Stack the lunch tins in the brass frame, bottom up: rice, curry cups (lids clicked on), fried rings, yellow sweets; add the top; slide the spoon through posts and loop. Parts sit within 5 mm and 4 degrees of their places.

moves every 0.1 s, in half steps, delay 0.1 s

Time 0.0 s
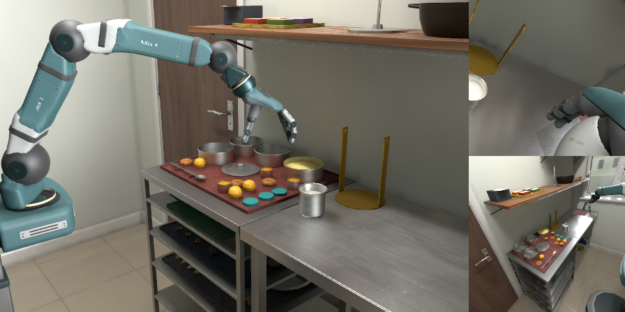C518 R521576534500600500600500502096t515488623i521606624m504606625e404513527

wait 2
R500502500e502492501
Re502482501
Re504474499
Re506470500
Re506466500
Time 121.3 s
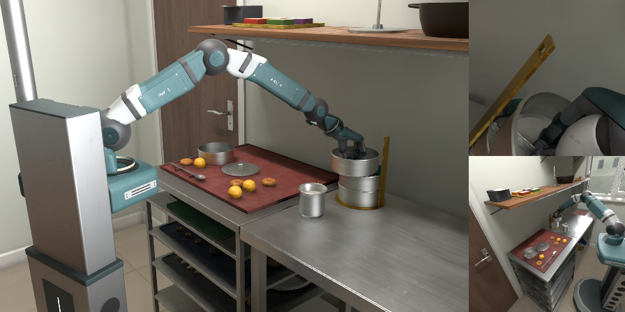C518 R595617605512599508596487523000t515541624i519552625m503553625e486530568

R535500528
R533500528502500501500
R524502518504504501500
R513506506506506500500
R506508500506506500500
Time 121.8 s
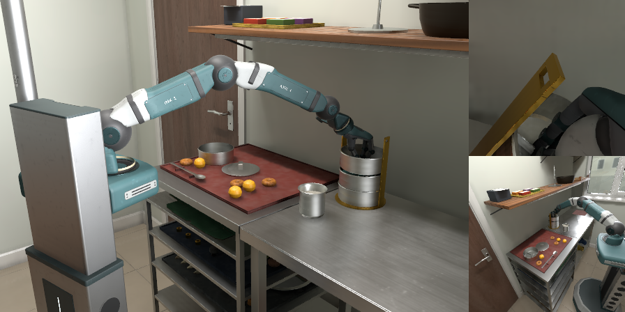C518 R602619610511599511597487520000t515541624i519552625m503553625e490540570

R503512499504506499500
R500514500
R500512500
R498506499500500500500
hold
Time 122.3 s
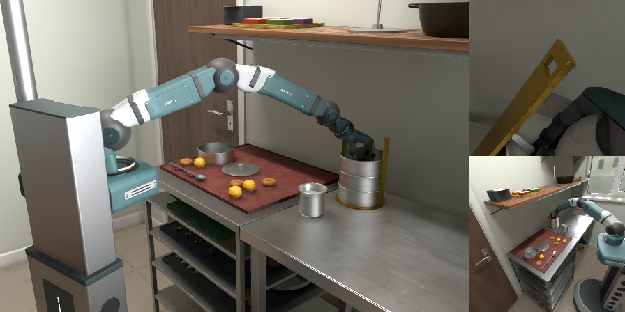C518 R602621610511599513597487518000t515541624i519552625m503552625e490541570

hold
hold
R497502501
R497504501
R498504499
R503504497
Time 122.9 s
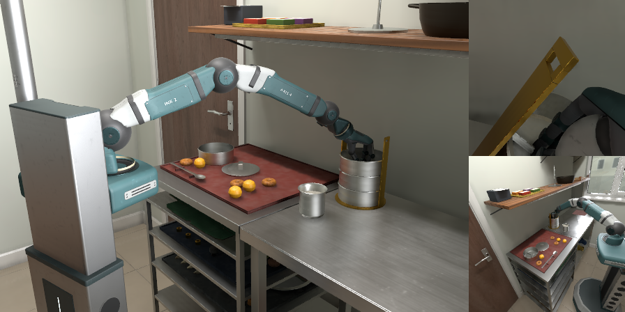C518 R602621610511599513597487519000t515541624i519552625m503552625e490541570

R504504501
R502504507
R503504505
R504504499
R503504499t501527487m502492496
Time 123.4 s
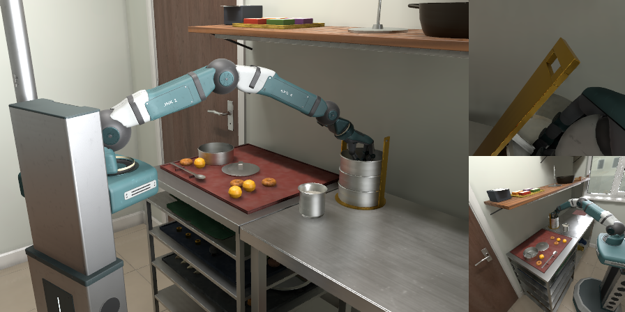C518 R602621611511599513597487519000t515541624i519552625m503552625e491542570

R498504499
hold
hold
R497504501
R496504501
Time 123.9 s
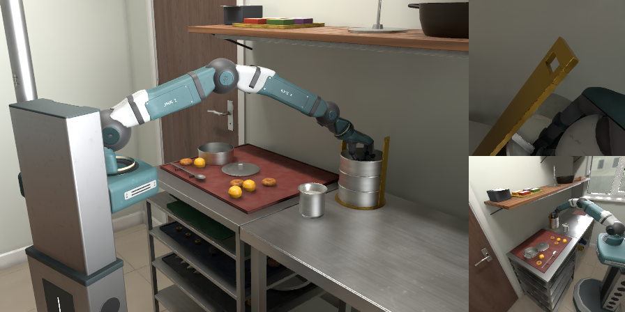C518 R602621611511599513597487518000t515541624i519552625m505552625e491541570

R498504499
R501504496
R504504501
R504504508
R503504503
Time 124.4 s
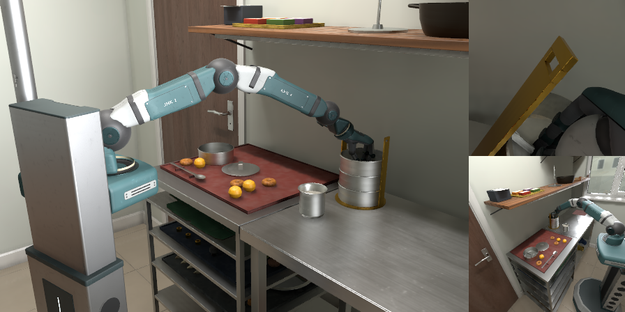C518 R602621611511599513597487518000t515541624i519552625m505552625e491542570

R503504499
hold
R500504500
R498504499
hold
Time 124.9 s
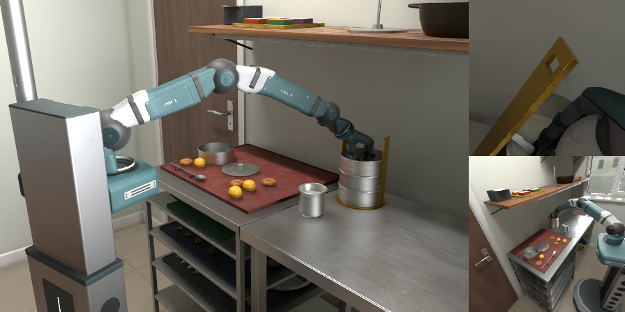C518 R602621611511599513597487518000t515541624i519552625m505552625e491542570

hold
Rt501521491i500486493m500493496
R500502500t500507498i500495498m500498499
Rt500499500i500501500m500501500
Rt500497500i500503500m500503500
Rt500495500i500505500m500505500
R500500500t500490500i501509500m500510500
R500488500t500489500m500508500
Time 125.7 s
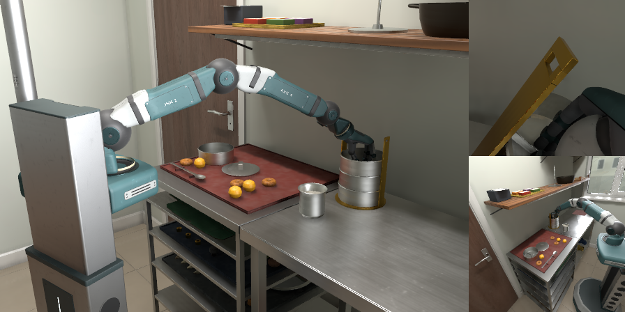C518 R602621611511599513597487518006t515537623i519558625m504558625e491542570

R500474500t500489500m500505500
R500454500t500496500i501501500
R500442500t500501500i501500500
R500444500t500503501
R500452500
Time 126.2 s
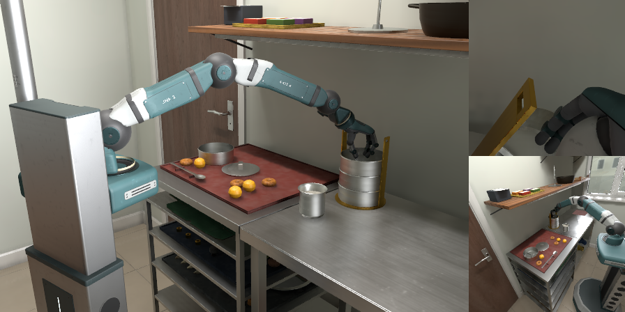C518 R602610610511599513597487518018t515530624i521563625m504563625e488536570

R500472500
hold
hold
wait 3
Rt500495501i500506502m500497498
Rt499483502i498520503m500485486
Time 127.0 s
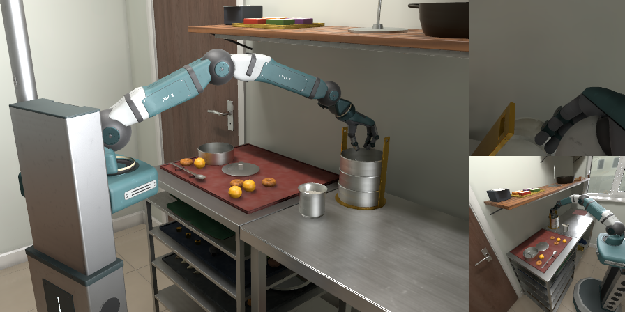C518 R602606610511599513597487518017t515531625i521563625m504563625e488535569

Rt500468501i496534501m501480468
Rt500463498i495535497m502487460
Rt501472496i496524495m501497467
Rm501500481
Rt500494498m500499492
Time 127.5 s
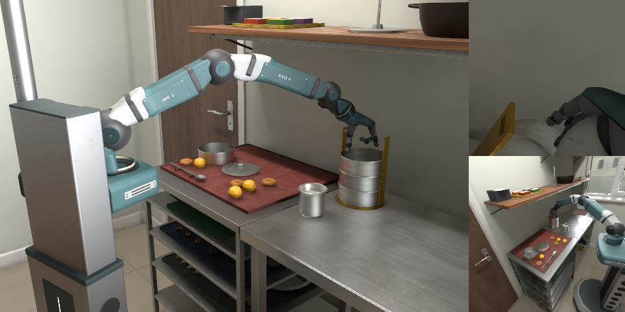C518 R602606610511599513597487518068t515491624i516603625m506545580e488535569

Rm500499496
hold
Rm500500499
R497498501t500508502i500492502
R487484500504504501500t500518502i500482502
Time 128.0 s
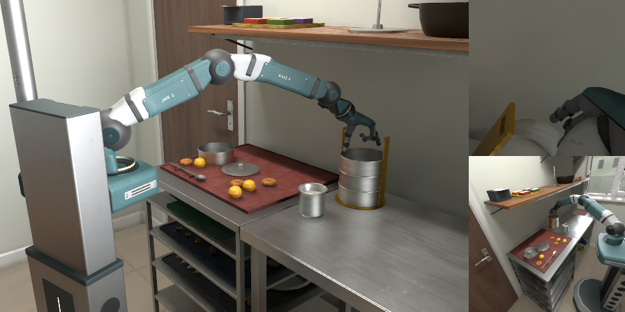C518 R602606611511599513597487518070t515489623i516604624m506544574e488535569

R473468500510508501500i500483501
R452452499515512501500t500512500i500488500
R433448499519514500500t500503500
R420460501521516501500i500497500
R410480504522516503500t500502500i499500500
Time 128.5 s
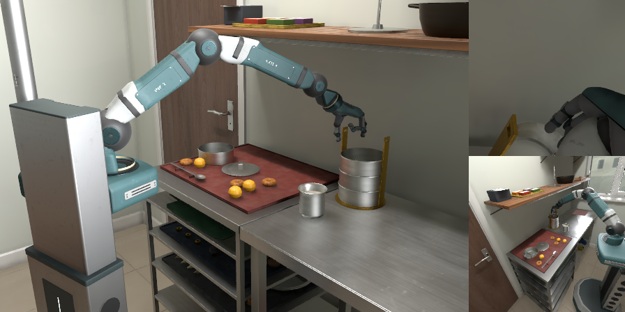C518 R588595611513596525599485505044t515505625i516586625m506544574e476517567

R405504509524516504500
R401524514526516504500i500501500
R403538519526514504500
R408548523524512504500
R414558526524508504500
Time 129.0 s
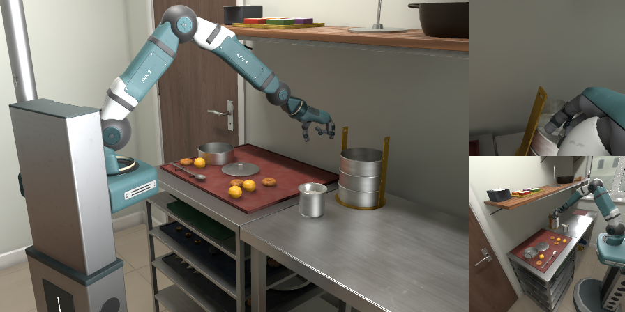C518 R563602615516588545599488488042t515508625i515586625m506544574e463505566

R418562532522506505500
R422566533519504506500
R425568536519502506500
R428570540520502504500
R430570540518500504500
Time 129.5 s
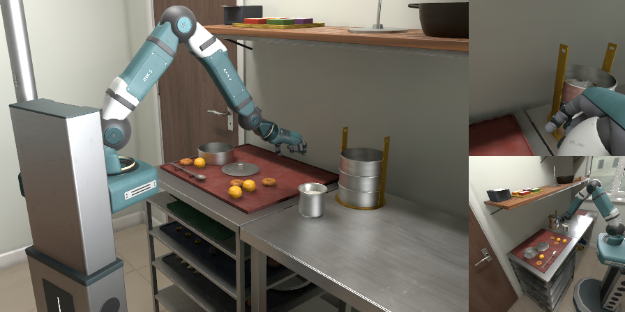C518 R542619624515578560598494483042t515508625i515586625m506544574e463508572

R434566540515498505500
R441562538513498504500
R455550529510498503500
R468536521508498502500
R481518513
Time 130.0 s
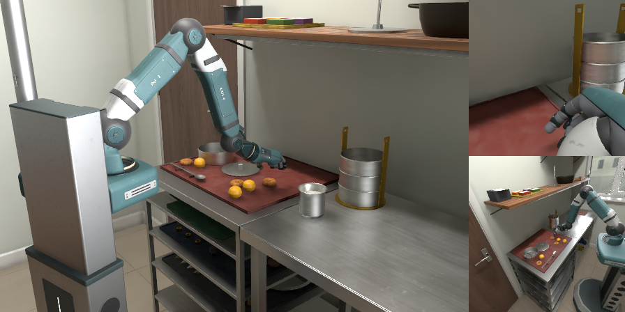C518 R528634633511571569599500484042t515508625i515586625m506544574e468516581

R492506506
hold
hold
R502524501
R502546501
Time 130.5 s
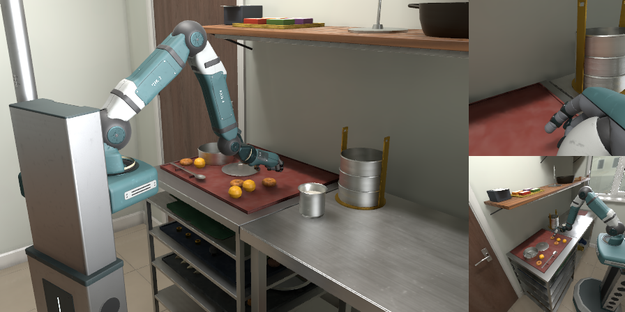C518 R528636634511571569599500484042t515508625i515586625m506544574e469518583

R500554500
R500546500502500501500
R500526500
hold
R499502497500500500500
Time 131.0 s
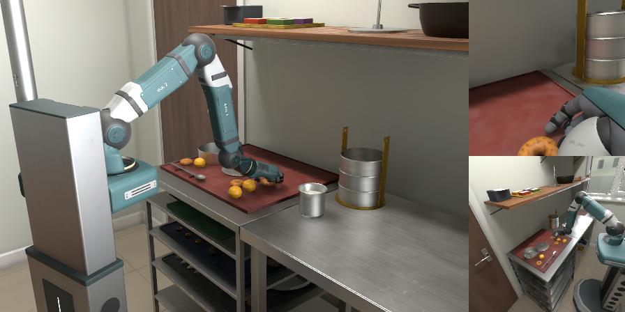C518 R528645634511571570599500484042t515508625i515586625m506544574e474525586

hold
R500500500t500503500i500494500
hold
Rt500503500
Rt500503500i500495500
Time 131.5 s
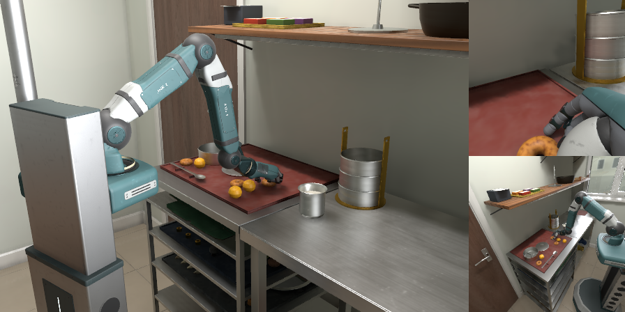C518 R528645634511571570599500484037t515510625i515581625m506544574e474525586

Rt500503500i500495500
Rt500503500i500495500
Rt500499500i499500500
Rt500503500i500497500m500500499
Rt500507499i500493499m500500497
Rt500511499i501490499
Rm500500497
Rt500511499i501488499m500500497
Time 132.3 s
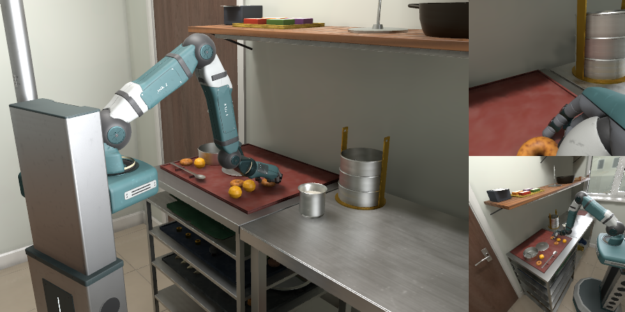C518 R528645634511571570599500484032t515513624i515577625m506544572e474525586

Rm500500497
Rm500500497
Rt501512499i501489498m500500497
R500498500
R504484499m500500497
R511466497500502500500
